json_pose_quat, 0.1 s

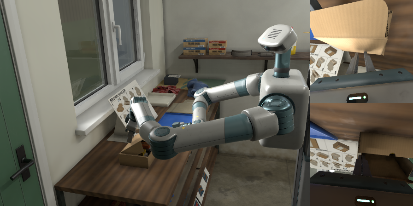R 668 -60 89, 97 -3 -25, 4 100 3, 2. L 759 59 116, 37 -32 -87, 1 94 -34, 22. Base. Camera 167 1353 821, 31 -89 -34, -95 -31 -6
{"right": {"position": [0.668, -0.060, 0.089], "rotation": [0.613, 0.025, 0.790, 0.001], "gripper": 0.002}, "left": {"position": [0.759, 0.059, 0.116], "rotation": [0.188, -0.029, 0.967, -0.171], "gripper": 0.022}, "base": [0.000, 0.000, 0.000]}

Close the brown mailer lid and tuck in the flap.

{"right": {"position": [0.668, -0.059, 0.088], "rotation": [0.610, 0.025, 0.792, 0.000], "gripper": 0.000}, "left": {"position": [0.756, 0.059, 0.109], "rotation": [0.188, -0.030, 0.966, -0.172]}, "base": [0.000, 0.000, -0.001]}
